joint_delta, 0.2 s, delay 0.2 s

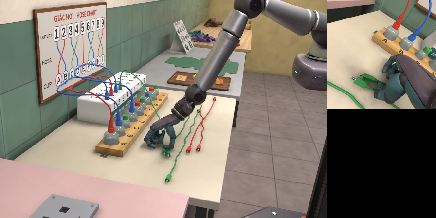R joints -28 77 0 77 7 -12 16, 599 317 -2, -4 22 -97, 99 17 -1, 14, tips 17 26 106, 17 68 108, 7 43 74, -10 40 66, -21 39 59. Torso joints 795. Base. Camera 368 1385 566, 19 -92 -35, -97 -23 6

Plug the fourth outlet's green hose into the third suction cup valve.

R451517437457582534530499t500500500i500500500m500500500r500500500l500500500 B500500500
